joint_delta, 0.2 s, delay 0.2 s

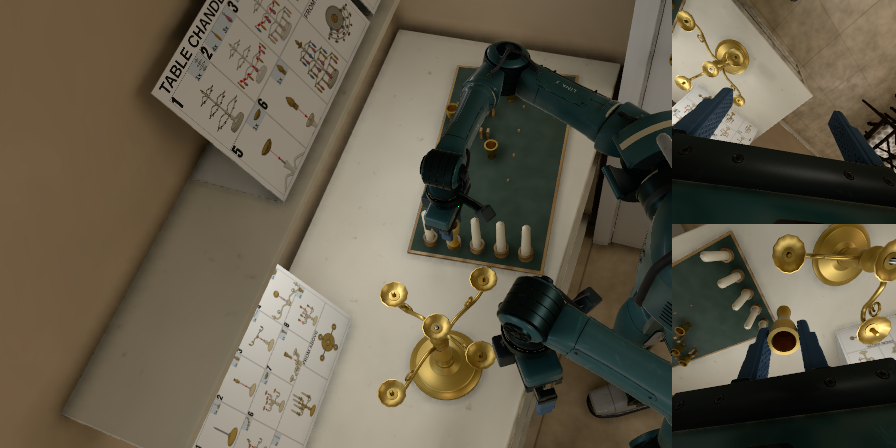R joints 95 58 -78 112 -82 104 -87, 413 -259 333, 0 -1 -100, 62 78 -1, 31. L joints 153 21 -120 78 -34 103 -133, 398 122 581, 0 0 -100, 0 100 0, 110. Torso joints 493. Base. Camera 525 443 1626, 7 -52 -85, -95 22 -21

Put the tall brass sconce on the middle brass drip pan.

R495301499374475496321469 B500500500
